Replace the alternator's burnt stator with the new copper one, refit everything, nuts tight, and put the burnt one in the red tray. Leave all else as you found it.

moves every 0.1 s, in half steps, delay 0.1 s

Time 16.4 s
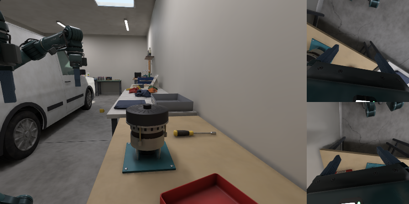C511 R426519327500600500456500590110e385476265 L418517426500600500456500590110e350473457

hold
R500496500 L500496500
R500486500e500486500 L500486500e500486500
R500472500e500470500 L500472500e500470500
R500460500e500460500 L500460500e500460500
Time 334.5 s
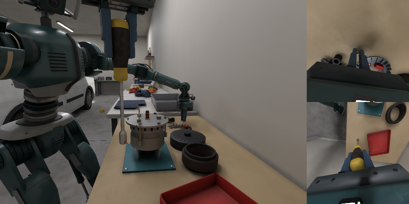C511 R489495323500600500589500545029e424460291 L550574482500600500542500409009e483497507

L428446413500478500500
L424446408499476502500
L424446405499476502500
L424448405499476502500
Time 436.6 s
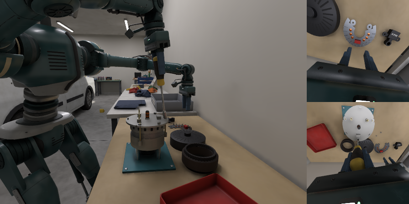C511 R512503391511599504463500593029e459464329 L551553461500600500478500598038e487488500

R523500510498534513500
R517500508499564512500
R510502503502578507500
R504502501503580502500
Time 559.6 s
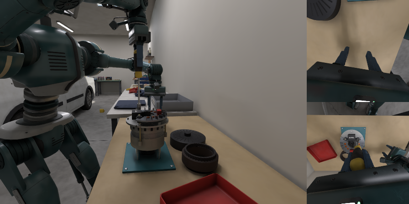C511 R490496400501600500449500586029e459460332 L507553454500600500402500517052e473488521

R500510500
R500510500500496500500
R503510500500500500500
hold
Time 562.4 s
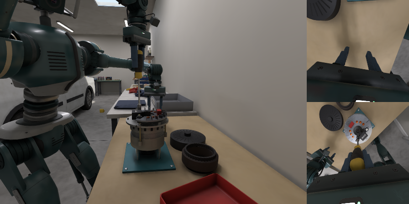C511 R490497399500600501434501425029e445432338 L506553454500600500402500518052e473489521

R500510503500616503500
R502510501500616503500
R502510501502608501500
R500510500500568500500
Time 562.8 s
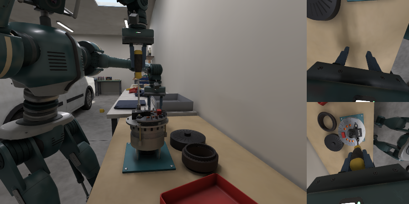C511 R490497399500600501400500503029e440426343 L506553454500600500402500518052e473489521

R501510498500528500500
R501510498
hold
R501508498
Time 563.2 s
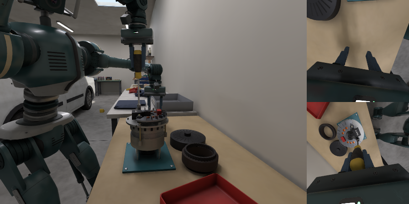C511 R490497399501600501400500509029e439425344 L507553454500600500402500518052e473489521

R501494498
R501482498498496499500
R500482500500476497500
R497492500500452497500
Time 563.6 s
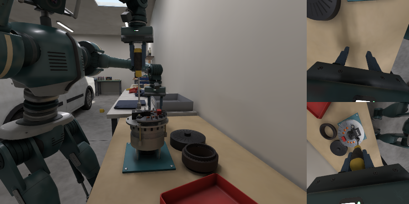C511 R490495399501600501400501501029e439425343 L507553454500600500402500518052e473489521

R497498498500422497500
R497500498501402496500
R497500498499392494500
R496500499498390493500
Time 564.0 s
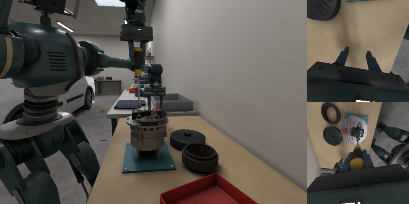C511 R489494398503600502428503431029e442430337 L507553454500600500402500518052e473489521

R496500499498390493500e514522475
R495500496498390493500
R494500498498390493500
R496502499498388493500
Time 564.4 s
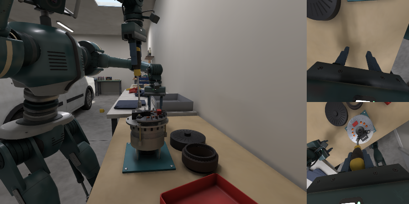C511 R488494398505600503502503400029e445436332 L507553454500600500402500517052e473488521

R496502499495392494500e512524484
R497500498493390492500
R496498499494390491500
R496500499494390491500
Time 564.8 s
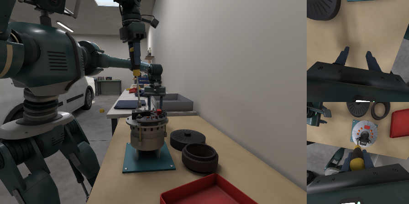C511 R487494398508600504574497433029e448441328 L507553454500600500402500518052e473488521

R497500498493390492500e510524487
R497500498493388492500
R496500499492388491500
R494502498492390491500e509520492
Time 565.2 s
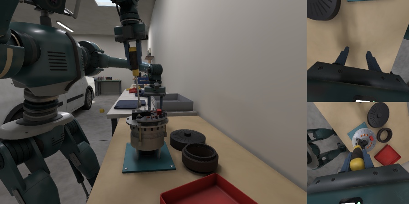C511 R487494397510599505600490499029e451447325 L507553454500600500402500518052e473488521

R496500499490392490500
R497500498490390490500
R497500498489390492500
R497500498490390490500
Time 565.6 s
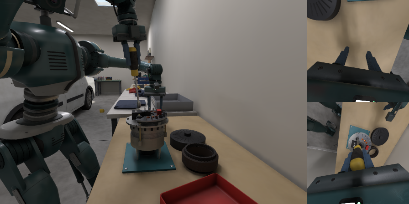C511 R486494397511599506568488573029e453452324 L507553454500600500402500518052e473488521

R496500499488390489500e503516492
R496500499488390489500
R496498499486394489500
R496500499487402490500
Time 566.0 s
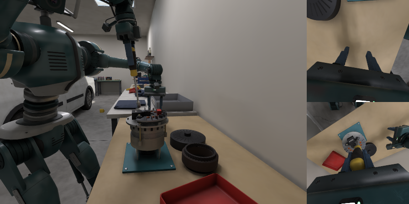C511 R485494397514599507494494600029e454456322 L507553454500600500402500518052e473488521

R497500500490422493500
R498500499494446495500e500504497
R498500499495472496500
hold
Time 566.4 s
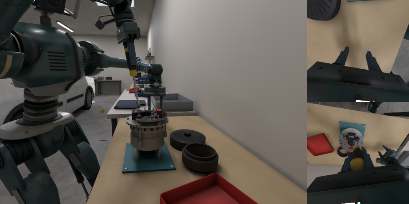C511 R484495396515599507453501588029e454457322 L507553454500600500402500518052e473489521

R500500500500498500500
hold
hold
R500502500
R502508501
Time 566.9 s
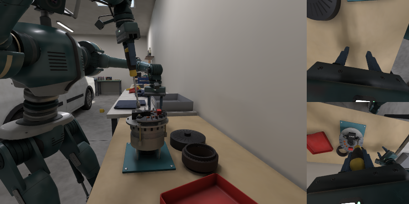C511 R485495397515599507452500588029e454458322 L507553454500600500402500518052e473489521

R502512501501500498500
R500512500
R498508499
R498506499
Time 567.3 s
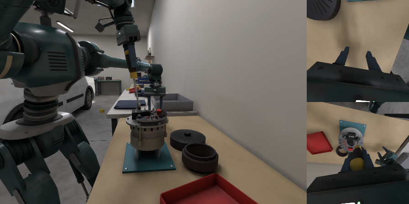C511 R485497397516598508452500588029e454459321 L507553454500600500402500518052e473489521

R498506499
R497506498
R497506498499500502500
hold
